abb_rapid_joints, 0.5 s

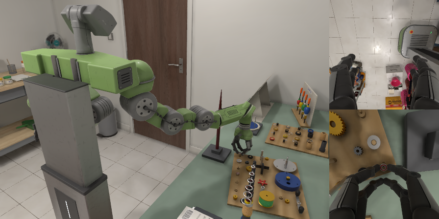R joints 25 50 16 23 35 -108 -76, 626 -453 36, 0 0 -100, 8 100 0, 12, tips 18 -15 146, 18 14 146, -18 4 146, -18 -8 145. L joints 99 -54 88 82 114 155 105, 37 472 102, 0 0 -100, 0 -100 0, 126, tips 18 74 147, 18 -74 147, -18 -74 147, -18 74 147. Torso joints 687. Base. Camera -549 -761 820, 75 52 -41, 56 -83 -3
T_ROB_R: MoveAbsJ [25.1,49.7,16.2,23.4,34.8,-108.3,-75.7], vmax, fine, tool0;
T_ROB_R: g_MoveTo 12.4;
T_ROB_R: Set_thumb [18.4,-14.8,146.2];
T_ROB_R: Set_index [18.4,13.5,146.1];
T_ROB_R: Set_middle [-18.4,4.0,145.7];
T_ROB_R: Set_ring [-18.4,-7.7,145.5];
T_ROB_L: MoveAbsJ [99.3,-53.9,87.7,81.6,113.9,155.0,104.6], vmax, fine, tool0;
T_ROB_L: g_MoveTo 126.1;
T_ROB_L: Set_thumb [18.4,74.0,146.6];
T_ROB_L: Set_index [18.4,-74.1,146.5];
T_ROB_L: Set_middle [-18.4,-74.1,146.5];
T_ROB_L: Set_ring [-18.4,74.1,146.5];
Set_torso [687.1];
Set_base [0.0,0.0,0.0];

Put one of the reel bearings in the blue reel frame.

T_ROB_R: MoveAbsJ [32.6,18.8,50.7,34.6,47.7,-130.9,-61.2], vmax, fine, tool0;
T_ROB_R: g_MoveTo 0.0;
T_ROB_R: Set_thumb [18.4,-8.6,143.8];
T_ROB_R: Set_index [18.4,4.0,142.4];
T_ROB_R: Set_middle [-18.4,-4.9,141.7];
T_ROB_R: Set_ring [-18.4,1.3,142.5];
T_ROB_L: MoveAbsJ [99.4,-53.9,87.7,81.5,113.9,155.0,104.6], vmax, fine, tool0;
Set_base [0.1,-0.1,0.0];
